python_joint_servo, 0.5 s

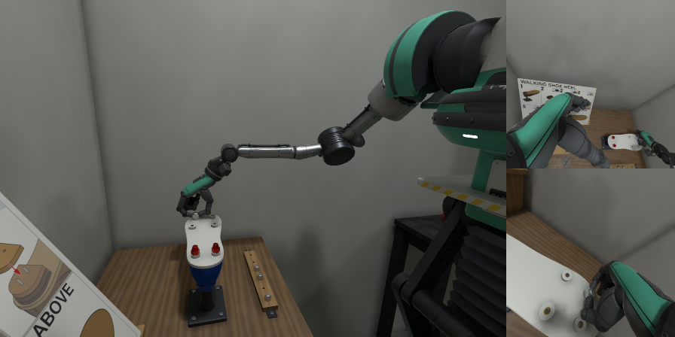R joints 14 42 -6 78 43 -53 -1, 521 -443 169, -1 0 -100, 100 -5 -1, 6, tips 17 31 106, 18 61 108, 6 43 74, -10 41 66, -21 39 59. L joints 71 18 -25 100 57 -106 85, 498 30 646, -4 -73 -68, -93 -22 29, 96, tips 15 12 123, 21 -106 124, 4 -106 125, -13 -107 122, -28 -104 102. Torso joints 428. Base. Camera 514 262 494, -23 -94 -24, -97 23 2
right.servo_j([0.240, 0.727, -0.110, 1.353, 0.747, -0.932, -0.022])
right.gripper.move(0.006)
right.move_thumb(0.017, 0.031, 0.106)
right.move_index(0.018, 0.061, 0.108)
right.move_middle(0.006, 0.043, 0.074)
right.move_ring(-0.010, 0.041, 0.066)
right.move_little(-0.021, 0.039, 0.059)
left.servo_j([1.234, 0.313, -0.437, 1.738, 0.990, -1.842, 1.490])
left.gripper.move(0.096)
left.move_thumb(0.015, 0.012, 0.123)
left.move_index(0.021, -0.106, 0.124)
left.move_middle(0.004, -0.106, 0.125)
left.move_ring(-0.013, -0.107, 0.122)
left.move_little(-0.028, -0.104, 0.102)
torso.move(0.428)
base.move(0.000, 0.000, 0.000)

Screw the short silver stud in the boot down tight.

right.servo_j([0.287, 0.497, -0.078, 1.417, 0.014, -1.266, 0.900])
right.gripper.move(0.000)
right.move_thumb(0.018, 0.039, 0.103)
right.move_index(0.020, 0.052, 0.104)
right.move_middle(0.006, 0.043, 0.069)
right.move_ring(-0.010, 0.041, 0.060)
right.move_little(-0.020, 0.040, 0.054)
left.servo_j([1.234, 0.313, -0.436, 1.739, 0.990, -1.843, 1.490])
